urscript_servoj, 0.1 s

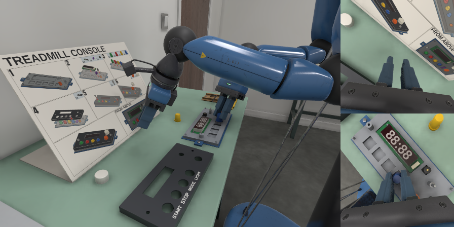R joints -38 -18 113 10 -71 157, 320 15 37, 22 37 -90, 86 -50 0, 19. L joints 6 -6 112 0 -80 -158, 485 259 86, 43 5 -90, 44 -89 16, 20. Torso joints 791. Base. Camera 223 675 328, 37 -83 -41, -91 -41 2
servoj([-0.6573, -0.3160, 1.9730, 0.1725, -1.2446, 2.7346]) # right
rq_move(205) # right
servoj([0.1048, -0.1126, 1.9492, -0.0036, -1.3944, -2.7564]) # left
rq_move(200) # left
set_torso([0.791])
set_base([0.000, 0.000, 0.0000])

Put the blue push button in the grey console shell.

servoj([-0.6563, -0.3322, 1.9715, 0.1800, -1.1964, 2.7247]) # right
rq_move(221) # right
servoj([0.1047, -0.1128, 1.9484, -0.0037, -1.3936, -2.7554]) # left
